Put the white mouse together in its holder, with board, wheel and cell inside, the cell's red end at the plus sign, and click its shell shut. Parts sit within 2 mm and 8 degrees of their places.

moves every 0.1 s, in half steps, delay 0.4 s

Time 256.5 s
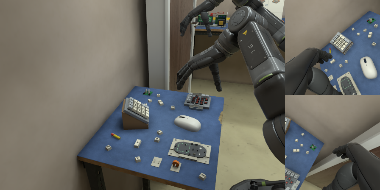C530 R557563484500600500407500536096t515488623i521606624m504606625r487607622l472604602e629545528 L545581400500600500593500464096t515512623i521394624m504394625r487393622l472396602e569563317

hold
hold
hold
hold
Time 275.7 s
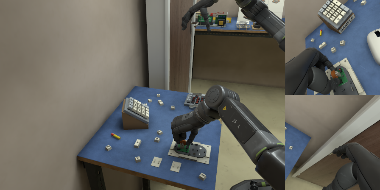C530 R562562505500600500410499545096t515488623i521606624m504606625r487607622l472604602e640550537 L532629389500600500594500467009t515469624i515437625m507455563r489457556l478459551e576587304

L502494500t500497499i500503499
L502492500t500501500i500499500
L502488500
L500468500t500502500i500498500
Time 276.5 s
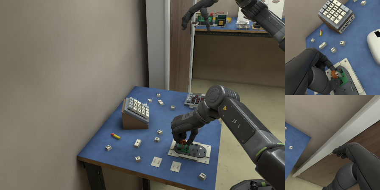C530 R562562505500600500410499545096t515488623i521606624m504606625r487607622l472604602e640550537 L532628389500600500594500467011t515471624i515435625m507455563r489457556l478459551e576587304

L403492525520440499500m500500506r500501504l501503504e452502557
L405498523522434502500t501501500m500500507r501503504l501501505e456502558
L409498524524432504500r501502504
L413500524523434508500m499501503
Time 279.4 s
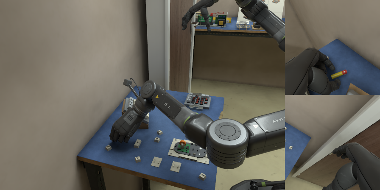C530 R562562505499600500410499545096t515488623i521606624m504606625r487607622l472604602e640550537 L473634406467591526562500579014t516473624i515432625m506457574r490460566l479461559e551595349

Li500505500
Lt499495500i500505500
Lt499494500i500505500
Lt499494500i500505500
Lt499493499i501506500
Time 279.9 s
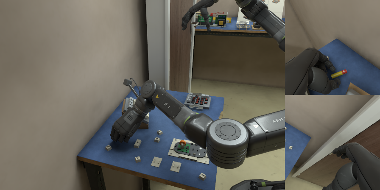C530 R562562505500600500410499545096t515488623i521606624m504606625r487607622l472604602e640550537 L473634406467591526562500579009t516471625i516437626m506457574r490460566l479461559e551595349

Lt499493499i501506500
Lt499493499
Lt499495498i501504498r500500499
Lt499492497i501508497m500500497r500500497l500500498
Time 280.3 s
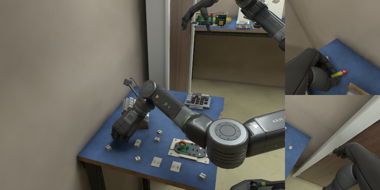C530 R562562505500600500410499545096t515488623i521606624m504606625r487607622l472604602e640550537 L473634406467591526562500579002t516466625i516442626m506456574r490460566l479461559e551595349

Ll501500497
L502500498i501507498m501500497r500500497
Lt499493498m501500497r500500497l501499498
Lm500500497r500500497l500500498
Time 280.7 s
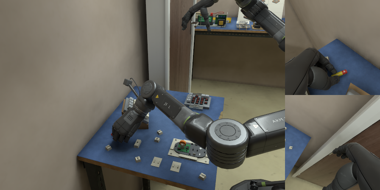C530 R562562505500600500410499545096t515488623i521606624m504606625r487607622l472604602e640550537 L473634406467591526562500579000t517464625i516444626m506456574r490460566l479461559e551595349

hold
Lm500500497r500499498l500500498
L502496498
L502476498
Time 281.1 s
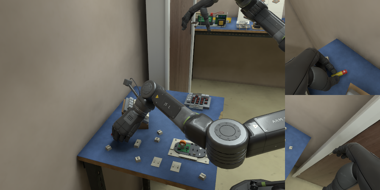C530 R562562505500600500410499545096t515488623i521606624m504606625r487607622l472604602e640550537 L473634406467591526562500579000t517464625i516445626m507456570r490460562l479460556e551595349

L509450495500502500500t499494498i500506498r500499499l500499499
L533436487500510500500t500495499i500505498l500499500
L558440477502520500500t501495499m500500501r500499500
L585458465500536500500r500500501l501500501e531486398
L602474460500550500500e548490378
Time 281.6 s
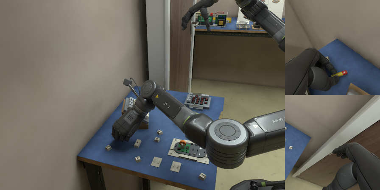C530 R562562505500600500410499545096t515488623i521606624m504606625r487607622l472604602e640550537 L473633406467591526562500579000t516464625i516445626m507456566r490459560l479460554e551594349

L608490459500560500500e564494373
L603494462500564500500
L599500464500566498500t501494498
L597498465500566498500t501493498i501506498r500500499
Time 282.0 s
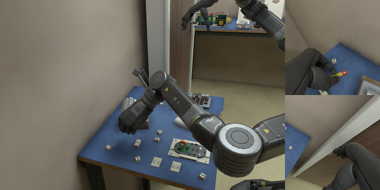C530 R562562505500600500410499545096t515488623i521606624m504606625r487607622l472604602e640550537 L483622402470591530572500570000t516464625i516445626m507456567r490458559l478459554e554591336

L597500465500566498500t501492498i501507498m500500499l500500499
L599498466500566500500
L599500464500562500500r499499499
L595504467502556498500m500499499
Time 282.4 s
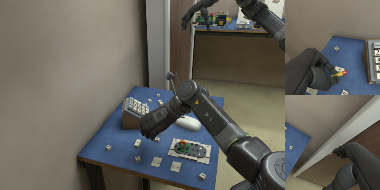C530 R562562505500600500410499545096t515488623i521606624m504606625r487607622l472604602e640550537 L505621394485591539594501533000t516464625i516445626m507456567r490459560l479459554e568589312

L584512471502544498500
L569520477502532500500t500495498i501505498m500500499r500500499
L547528485500520500500t499495498
L521520493
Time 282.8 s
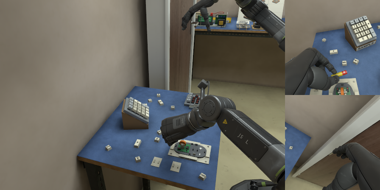C530 R562562505500600500410499545096t515488623i521606624m504606625r487607622l472604602e640550537 L525621387504591541599501490000t516463625i516445626m507456566r490458559l479459553e587586296

hold
L500500502t500496499
Lt500497499i500503499
L502498500t500498500i500502500m500500501r500500501
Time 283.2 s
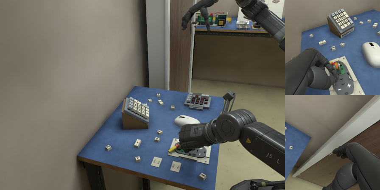C530 R562562505500600500410499545096t515488623i521606624m504606625r487607622l472604602e640550537 L539625382513591540594501466000t516460624i517448625m507456565r490458558l478459553e600583289

Lt500498499m500500502l500500501
Lr500500502
L502496502t500497499i501503499
L495484503498504502500t500499500i500500499m500500502r500500502l501500501
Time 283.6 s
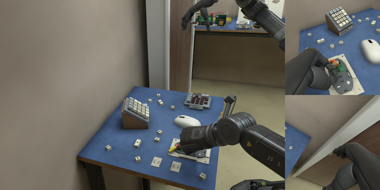C530 R562562505500600500410499545096t515488623i521606624m504606625r487607622l472604602e640550537 L540627382514591540594500466000t516460624i517448625m507456565r490458558l478459553e600583289

L487470504496508501500t499505500i499493500m500501504r500501503l501502503
L474470508491522505500t499510500i498488500m500500506r500501505l500501503
L464480512485536508500t500511501i499488501m500500505l500500503
L457492513480548513500l500500502
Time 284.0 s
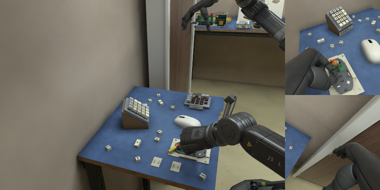C530 R562562505500600500410499545096t515488623i521606624m504606625r487607622l472604602e640550537 L540626382514591540594500466000t516460624i517448625m507456567r490458560l478459554e600583289

L457494513479552515500t500503500r500500501
L459496514479554517500l500500501
L461496514481554519500l501500501
L464502512485546518500
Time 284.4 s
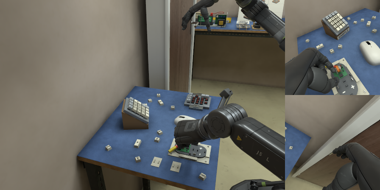C530 R562561505499600500410499545096t515488623i521606624m504606625r487607622l472604602e640550537 L535622383517593532588500452007t515469624i515438625m507456573r490459565l478460557e594585292

L470508509490534514500
L483506505494518509500
L494502501
L500498500500502502500
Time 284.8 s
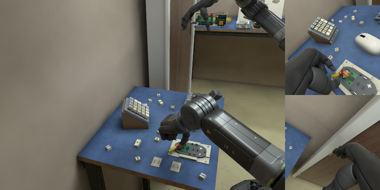C530 R562562505500600500410499545096t515488623i521606624m504606625r487607622l472604602e640550537 L526622385514598512565500424011t515471624i516435626m507456574r490459566l478461559e581588300

L502498500
hold
L502504500
L498518500
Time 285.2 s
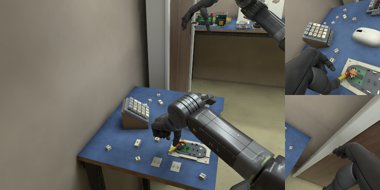C530 R562562505500600500410499545096t515488623i521606624m504606625r487607622l472604602e640550537 L521623386509599505551500414011t515471624i516435626m507456574r490459566l479461559e577589303

L496530499
L496538499
L500536500
L502530498
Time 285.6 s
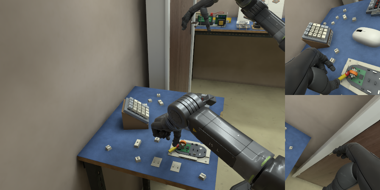C530 R562562505500600500410499545096t515488623i521606624m504606625r487607622l472604602e640550537 L521624386509599505551500414011t515471624i516435626m507456574r490459566l479461559e577589304

L502518500
L502508500
hold
hold
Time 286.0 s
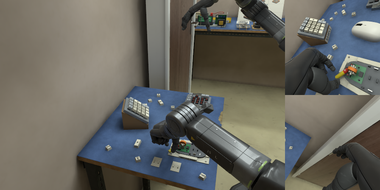C530 R562562505500600500410499545096t515488623i521606624m504606625r487607622l472604602e640550537 L520631386509599505551500414011t515471624i516435626m507456574r490459566l479461559e577591303

Lt500496501i500506500
hold
Lt500495500i500507500
Lt500492499i501507499
Lt500492499i501507500
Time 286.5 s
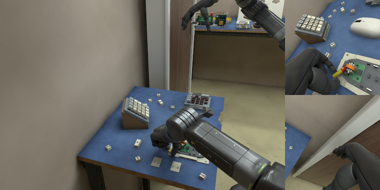C530 R562562505500600500410499545096t515488623i521606624m504606625r487607622l472604602e640550537 L520634385509599505551500414011t515471624i516435626m507456574r490459566l479461559e577592303

Li501506500
Lt500497499i500504499
Lt501494497i501507496m500500497r500500498l500500498
Lr500500497
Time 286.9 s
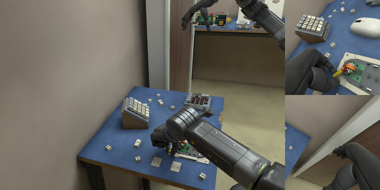C530 R562562505500600500410499545096t515488623i521606624m504606625r487607622l472604602e640550537 L520633385509599505551500414004t515468625i516443626m507456574r490459566l479461559e577592303

Lt501492498m500500497l500500497
Lt501493499i501505498m500500497r500500497
Lm500500497r500500497l500500498
Li501506498m500500497l500499498
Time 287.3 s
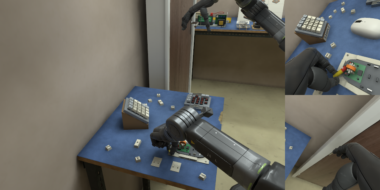C530 R562562505500600500410499545096t515488623i521606624m504606625r487607622l472604602e640550537 L520633386509599505551500414001t515466625i516445626m507456573r490459565l479461559e577592303

Li501507498m500500497r500499497l500499498
L500496500
L498490500
L494482499e495490503
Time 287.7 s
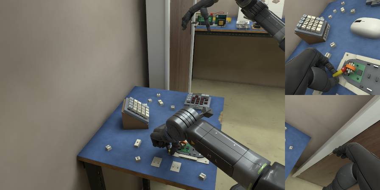C530 R562562505500600500410499545096t515488623i521606624m504606625r487607622l472604602e640550537 L520634385509599505551500414000t515465624i516444625m507456569r490460561l479461556e577592303

L496472499
L500460500
L506450499
L518450499500490502500
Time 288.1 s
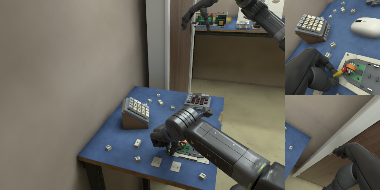C530 R562562505500600500410499545096t515488623i521606624m504606625r487607622l472604602e640550537 L520633385509599505551500414000t515466625i516445626m507456566r490459559l478460554e577592304

L533462495497476506500
L543478495494466509500
L545488495492460509500
L545496495492458509500
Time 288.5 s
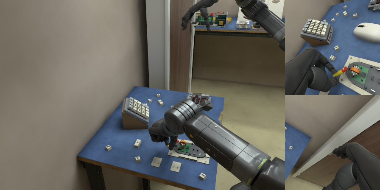C530 R562562505500600500410499545096t515488623i521606624m504606625r487607622l472604602e640550537 L519626385509599505551500414000t515466625i516445626m507456566r490459559l478460554e577589304

L543498495491458507500
L545500497489456506500
L547500498489454506500
L545508497489458506500
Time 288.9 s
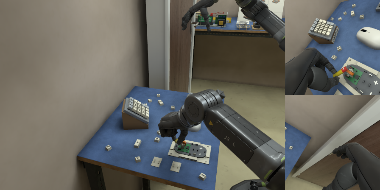C530 R562562505500600500410499545096t515488623i521606624m504606625r487607622l472604602e640550537 L526621384503600503568500427000t515466625i516445626m507456566r490459559l478460554e582587299

L541520497491466505500
L529532497494478501500
L514536498
L506526499
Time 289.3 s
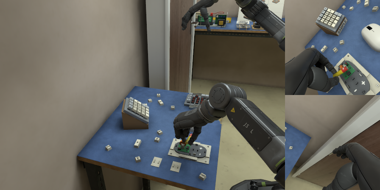C530 R562562505500600500410499545096t515488623i521606624m504606625r487607622l472604602e640550537 L535622383498600496587500451000t515466625i516445626m507456566r490459559l478460554e583586299

L504510501500500500500
L502500500
hold
hold
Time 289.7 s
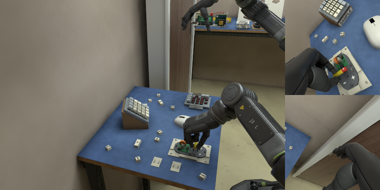C530 R562562505500600500410499545096t515488623i521606624m504606625r487607622l472604602e640550537 L540627382497600491594500466000t515466625i516445626m507456566r490459559l478460554e581588300

L502498500
L502500500
L502504500
L502506500
L502506500
L502506500
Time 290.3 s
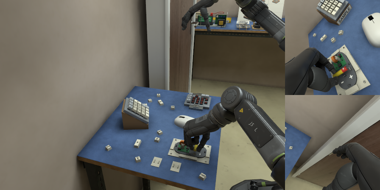C530 R562562505500600500410499545096t515488623i521606624m504606625r487607622l472604602e640550537 L540629382497600491594500466000t515466625i516445626m507456566r490459559l478460554e581588300

L502506500
L502504500
L502504500
hold
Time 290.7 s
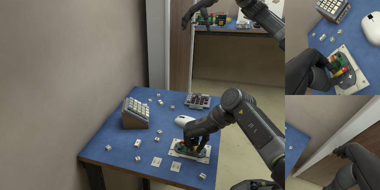C530 R562562505500600500410499545096t515488623i521606624m504606625r487607622l472604602e640550537 L540630382497600491594500466000t515466625i516445626m507456566r490459559l478460554e581589300

hold
Lt502493498i501506498m500500499r500499499l500499499
hold
Lt502494498i501505498
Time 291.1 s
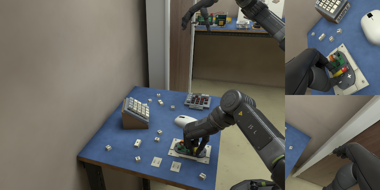C530 R562562505500600500410499545096t515488623i521606624m504606625r487607622l472604602e640550537 L540632382497600491594500466000t515466625i516445625m507456566r490459559l478460554e581589300

L502498500t501498499i500502499l500501500
Lt500501500i500499500m500500501r500501501l500501501
L502494500t500501500
L502492500t500502500i500498500
L502486500t500503500i500498500
L502482500t500504500i499497500
L502484500t500501500i499496500m500500502r500500502l500500502
Lm500502504l501502503
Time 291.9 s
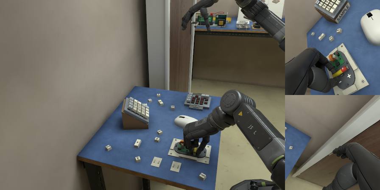C530 R562562505500600500410499545096t515488623i521606624m504606625r487607622l472604602e640550537 L540632382497600491594500466003t515467624i516443626m507456566r490459559l478460553e581589300

hold
Lt501499500m499501504r500500502l501501503
hold
L504496501t500495500i500504500m500499503r500501505l500499503
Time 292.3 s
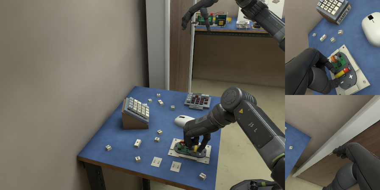C530 R562562505500600500410499545096t515488623i521606624m504606625r487607622l472604602e640550537 L540629382497600491594500466007t514470624i516440625m507456567r490459559l478460554e581589300

L505494505t500495500i501505500
L506492511t500495500i501505500m500499502l500500501
L508494515t500495500i501505500e486496510
L508496513t500495500i500505500
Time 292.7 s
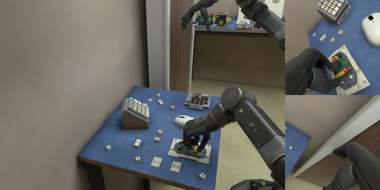C530 R562562505500600500410499545096t515488623i521606624m504606625r487607622l472604602e640550537 L540629382497600491594500466006t515469624i515438625m506458572r490459562l479461558e581589300

L508498511t500495500i500505500
L507500509502498500500t500495500i500504500
Lt500495498i501506498m500500499r500500499
L502502500t501489496i502512496m500500497r500500497l500499498
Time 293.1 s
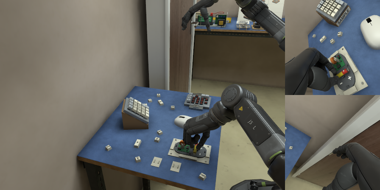C530 R562562505500600500410499545096t515488623i521606624m504606625r487607622l472604602e640550537 L541628384497600491594500466000t515463624i516444626m506456574r490460566l479461559e579588302

L502504500t500494498i501507498l501500497
L502508500t500495498i501506498m500500497r500500497l501500497
L502508500t501494498i501506498m500500497r500500497l500500498
L502510500t501488496i502511496m500500497l500499498
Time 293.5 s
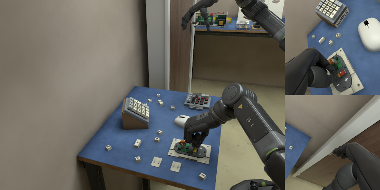C530 R562562505500600500410499545096t515488623i521606624m504606625r487607622l472604602e640550537 L542629386497600492594500467000t515459625i516448626m506456574r490460566l479461559e578588303

L502512498t501490498i501507498r499499498
L504514499t501492498i501505498r499499500
L504516499498500500500t501496499i500499500m500500502r500499502l500500502
L502516500t501497499m500500503r500500503l500501503
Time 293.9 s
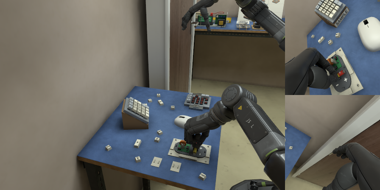C530 R562562505500600500410499545096t515488623i521606624m504606625r487607622l472604602e640550537 L542630386497600492594501467000t515460625i517450625m506456570r491460562l479461556e578589303

L502516498t502479493i503518492m500500502r500500501l500501501
L502518498t502480493i503516493m500500497r500500497l500499498
Lm500500497r500500497l501499498
Lt502485496i502511496m500500497r500500497l501499498
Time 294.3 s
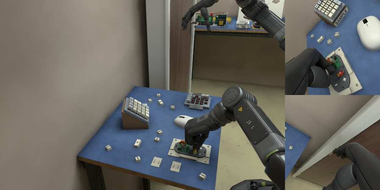C530 R562562505499600500410499545096t515488623i521606624m504606625r487607622l472604602e640550537 L542631386496600492594501467000t514460625i517450625m506456569r490459561l479460555e578589303

Lt502488497i502509497r500499499
hold
L502516498m500500501r500499501
L502498498t501497499i499501500m500500502r500500502l500501501
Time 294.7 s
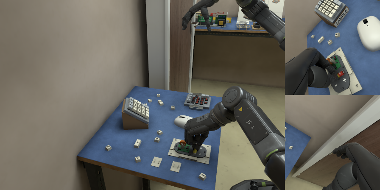C530 R562562505499600500410499545096t515488623i521606624m504606625r487607622l472604602e640550537 L542631386495600492594502467000t514461625i517450625m506456568r490459561l478460555e578589303

L502474498t501517501i498481502m500500504l500500502
L502444502500498500500t501534500i497464501m500500506r500500502l500500502
L500422510502492500500t501534498i498463499r500500502l500500502
L501432529502476500500t500523498
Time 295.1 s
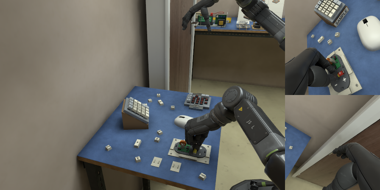C530 R562562505499600500410499545096t515488623i521606624m504606625r487607622l472604602e640550537 L542631386496600492594501467000t514460626i518449625m506456568r490459560l479459554e578589303

L503460545502460498500r500500502l500500502e428484579
L503484557502448498500e421484600
L500494559504442501500i500499500r500500502l500500501e428478606
L501498557504442501500r500501501l500501501e441468602
